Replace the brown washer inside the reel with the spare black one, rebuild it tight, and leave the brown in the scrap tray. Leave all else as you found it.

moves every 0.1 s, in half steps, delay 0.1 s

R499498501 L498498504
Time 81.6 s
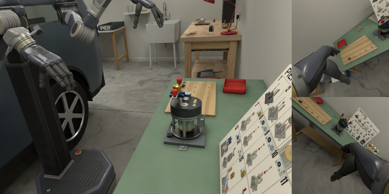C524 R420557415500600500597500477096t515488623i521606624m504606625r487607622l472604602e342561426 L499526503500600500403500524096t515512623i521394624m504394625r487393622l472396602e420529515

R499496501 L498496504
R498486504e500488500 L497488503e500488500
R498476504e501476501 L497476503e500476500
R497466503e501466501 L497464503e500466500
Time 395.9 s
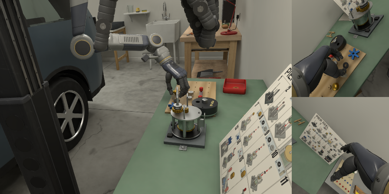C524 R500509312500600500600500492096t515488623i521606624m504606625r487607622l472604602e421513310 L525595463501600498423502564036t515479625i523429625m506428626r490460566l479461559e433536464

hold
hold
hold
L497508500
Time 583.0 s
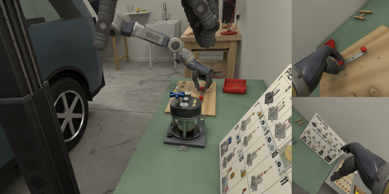C524 R500509313500600500600500492096t515488623i521606624m504606625r487607622l472604602e421513310 L557599483503600499404503527008t515464625i524442625m506440626r490459558l479460553e459522509

L497464500i498508497r499499499l500499499e496492514
L497462500
L493450495499498501500
L486436488499492501500t501482493m499511495r500498499l500499500
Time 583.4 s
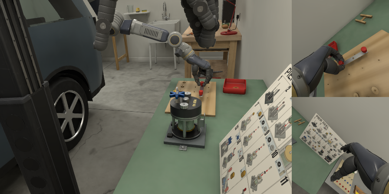C524 R500509313500600500600500492096t515488623i521606624m504606625r487607622l472604602e421513310 L557592483504600500404504527008t515464624i523442625m506440626r490458556l478459551e458521511

L474426475500486500500
L461424460500482500500
L452426449500480500500i499509497
L446434441500480500500e464528460
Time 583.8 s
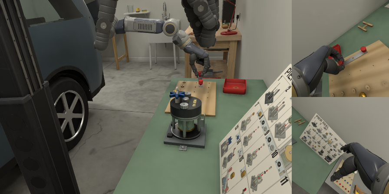C524 R500509313500600500600500492096t515488623i521606624m504606625r487607622l472604602e421513310 L552577478503600499402503518008t515464624i523442625m505441625r490457556l478458551e450524508

L444440435500482500500
L444446432499488501500
L446450428500494503500
L447454424
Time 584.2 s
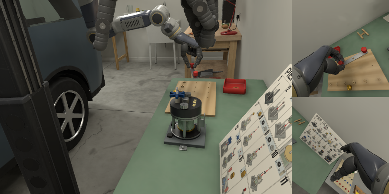C524 R500509312500600500600500492096t515488623i521606624m504606625r487607622l472604602e421513310 L539562463504600500400504504007t515464624i524442625m505441625r490457556l478458551e442531496

L449458417500504500500
L455460414500510500500e513510472
L460464412499514501500
L466470409499518501500
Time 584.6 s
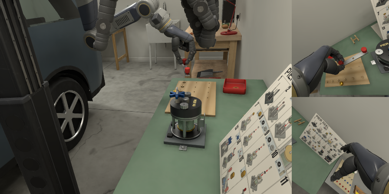C524 R500509312500600500600500492096t515488623i521606624m504606625r487607622l472604602e421513310 L530554447504600500400504507007t515463624i524442625m505441625r490457556l478458551e442533491

L472478407500522500500
L476488405500522500500e563494495
L481504417499520501500e557490500
L487522438499516501500
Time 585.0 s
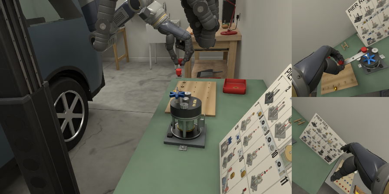C524 R500509312500600500600500492096t515488623i521606624m504606625r487607622l472604602e421513310 L524549426504600500402503521007t515463624i524442625m505441625r490457556l478458551e452533487

L490534466500510500500
L494532487
L496522498
hold
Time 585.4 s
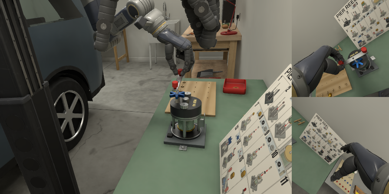C524 R500509312500600500600500492096t515488623i521606624m504606625r487607622l472604602e421513310 L522555417503600500404503529007t515463624i524442625m505441625r490457556l478458551e454533485

hold
hold
hold
hold
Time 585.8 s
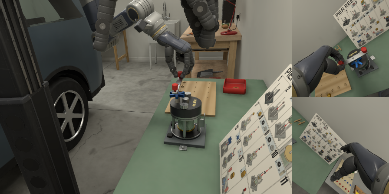C524 R500509312500600500600500492096t515488623i521606624m504606625r487607622l472604602e421513310 L522556417503600500404503529007t515463624i524442625m505441625r490457556l478458551e452534485

L497498506t500483494
hold
hold
hold
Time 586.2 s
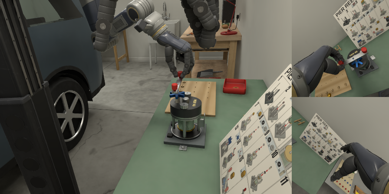C524 R500509312500600500600500492096t515488623i521606624m504606625r487607622l472604602e421513310 L522556417503600500404503529007t515464624i524442625m505441625r490457556l478458551e452534485

L499500501
L496502501
L496504501
L496508501
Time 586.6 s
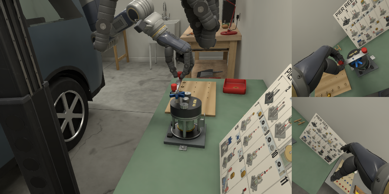C524 R500509312500600500600500492096t515488623i521606624m504606625r487607622l472604602e421513310 L522557417503600500404503529007t515464624i524442625m505441625r490457556l478458551e452534485

L497510503
L497506503
L497502503
hold
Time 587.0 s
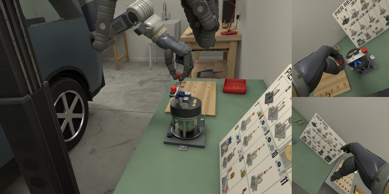C524 R500509312500600500600500492096t515488623i521606624m504606625r487607622l472604602e421513310 L522558417503600500404503529007t515464624i524442625m505441625r490457556l478458551e450534484

hold
L499506501
L499514501
L497516503
L497514503
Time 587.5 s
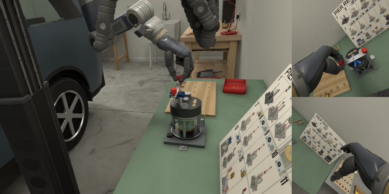C524 R500509312500600500600500492096t515488623i521606624m504606625r487607622l472604602e421513310 L522560417503600500404503529007t515464624i524442625m505441625r490457556l478458551e449534484

L497508503i498509497
hold
hold
L499500501t501487496i498507498m500508497
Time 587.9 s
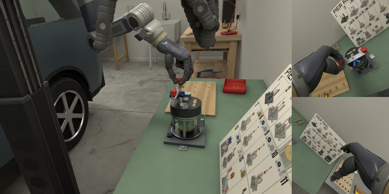C524 R500509312500600500600500492096t515488623i521606624m504606625r487607622l472604602e421513310 L522562417503600500404503529007t514464624i524443625m505441625r490457556l478458551e447534484

Lt500495499i499502499m500503499
Lt500501500i500499500m500499500
L497498503t500502500i500498500m500498500
L497492503t500503500i500497500m500497500
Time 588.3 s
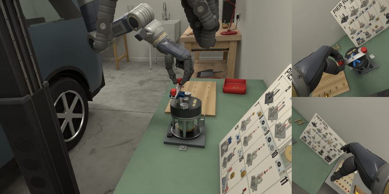C524 R500509312500600500600500492096t515488623i521606624m504606625r487607622l472604602e421513310 L522562417503600500404503529010t514466625i524442625m505440626r490457556l478458551e448534484

L497484503t500504500i500496500m500496500
L497472503t500508500i500491500m500492500r500502504l501502503
L498460507t501507500m501494500r500501503l500501503
L501456537500510500500i500495500r500502507l500501504e506494522
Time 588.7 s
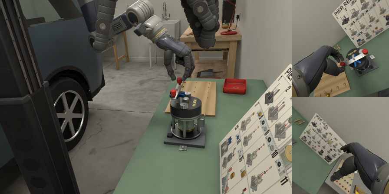C524 R500509312500600500600500492096t515488623i521606624m504606625r487607622l472604602e421513310 L522556417503600500404503529026t514473625i524433625m505432626r490458558l478459553e450534484

L504462570500520500500r500501504l500501502e489490545
L505484589500526500500r500500504l501502504e490474587
L504508596500528500500r500500502e492456613
L503528602500528503500r500500502l501501503
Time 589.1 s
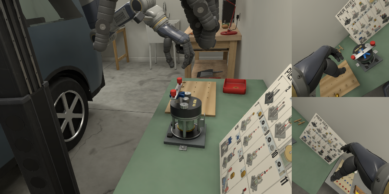C524 R500509312500600500600500492096t515488623i521606624m504606625r487607622l472604602e421513310 L523553434503600500411503545028t515475625i524432625m506431626r490459563l479461557e448529501

L503538605500526503500r500500502
L505544604500520503500r500500502l500500502
L505550601500514503500r500501501
L505556598r500501501
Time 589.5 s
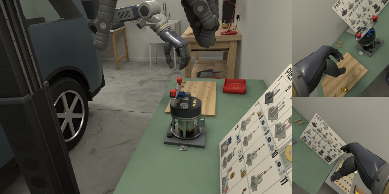C524 R500509313500600500600500492096t515488623i521606624m504606625r487607622l472604602e421513310 L524561454501600499419501558028t515475625i524432625m506431626r490459566l479461559e442520516

L505560595500500500500
L504566591500494500500
L504572585500488500500
L502578571501486501500
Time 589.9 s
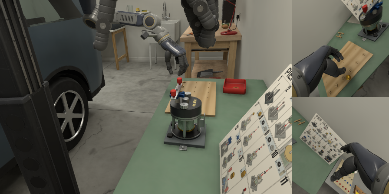C524 R500509313500600500600500492096t515488623i521606624m504606625r487607622l472604602e421513310 L526575474501600499418501557028t515475625i524432625m506431626r490460566l479461560e436513523

L503580557501484501500
L501574540500486500500
L499560523501492499500
L498540507501496499500
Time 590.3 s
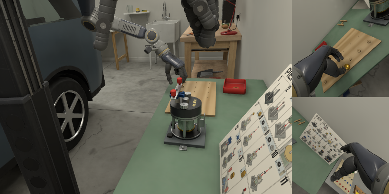C524 R500509313500600500600500492096t515488623i521606624m504606625r487607622l472604602e421513310 L527592486500600499412500548028t515475625i524432625m506431626r490460566l479461560e434515521

L499522501
hold
hold
hold
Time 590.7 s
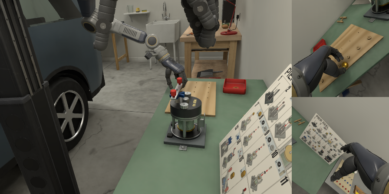C524 R500509313500600500600500492096t515488623i521606624m504606625r487607622l472604602e421513310 L527596486501600500412500547028t515475625i524432625m506431626r490460566l479461560e435517519

hold
hold
L499500499
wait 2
L499500501
L499510501
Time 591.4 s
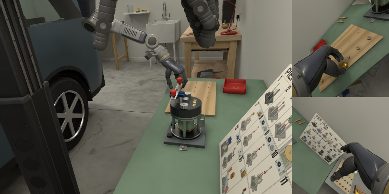C524 R500509313500600500600500492096t515488623i521606624m504606625r487607622l472604602e421513310 L527596486501600500412500547028t515475625i524432625m506431626r490460566l479461560e435517519

L497520500
L497522500
L497520500
L497512500
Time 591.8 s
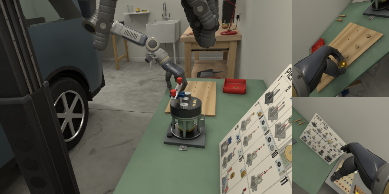C524 R500509313500600500600500492096t515488623i521606624m504606625r487607622l472604602e421513310 L527600486500600500412500547028t515475625i524432625m506431626r490460566l479461560e436518518

hold
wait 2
Lt500494499i500505500m500506499
hold
Lt500494500i500505500m500506500
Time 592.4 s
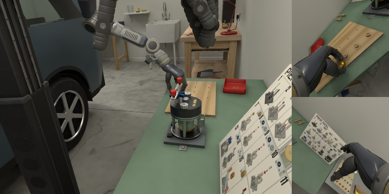C524 R500509313500600500600500492096t515488623i521606624m504606625r487607622l472604602e421513310 L526601486501600500412500547027t515474625i524433625m506432626r490460566l479461560e436518518

Lt500499500i500505500m500505500
Li500501500m500501500
Lt501493498i499503499m500502498r500500498l500499498
Lt501486496i499504498m500504497r500500497l501500497
